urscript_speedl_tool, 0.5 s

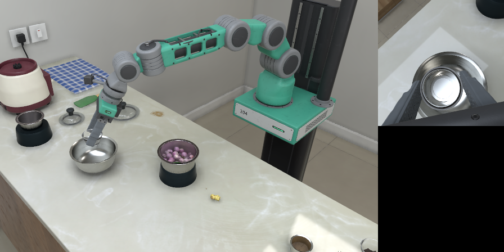R -293 671 933, -47 88 -11, -20 2 98, 64. Camera 1655, 2 56 83, 100 -3 0

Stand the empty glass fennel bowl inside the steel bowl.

speedl(in_tool([-0.003, 0.004, 0.019, -0.01, -0.01, -0.01]), a=5)
rq_move(116)
